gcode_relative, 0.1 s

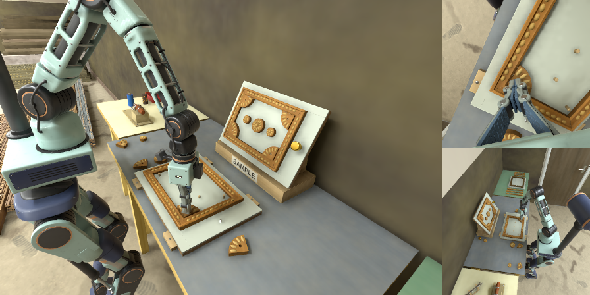R 297 -340 33, 0 0 -100, 71 71 0, 0. Base. Camera 69 -837 558, 50 71 -49, 83 -56 4

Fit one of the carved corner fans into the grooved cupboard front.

G91 G1 X0.6 Y-2.2 Z10.0 A0.0 B0.0 C0.5 S40.0
